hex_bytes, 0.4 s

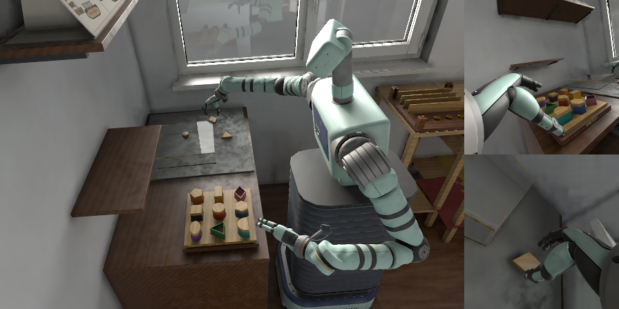R -161 940 1515, 0 100 -1, -98 1 21, 54, tips 13 6 105, 20 73 106, 5 72 105. L 83 842 657, -30 62 73, 84 53 -10, 81, tips 13 10 103, 18 -89 104, 3 -90 105. Base. Camera 1005, -4 63 78, 100 6 0

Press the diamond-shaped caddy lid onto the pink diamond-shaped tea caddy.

7DB81187480080182854E800800800800800800800800800800800800800800800000800800800800800800800800800800800800
